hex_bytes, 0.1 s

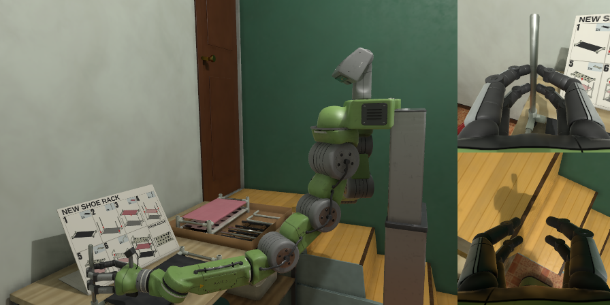R 518 479 1892, 1 83 56, 100 0 -2, 40, tips 18 -28 147, 18 28 147, -18 28 147, -18 -28 147. L -398 461 899, -97 -1 24, 24 1 97, 4, tips 18 10 146, 18 -11 145, -18 -11 145, -18 10 145. Base. Camera 1373, 0 14 99, 100 3 0

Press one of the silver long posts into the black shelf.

800800800800800800AD78008008008008008008008008008008008007D58027FF800800800FFF80082C82F8007CE8468007CB84880083A851800800800
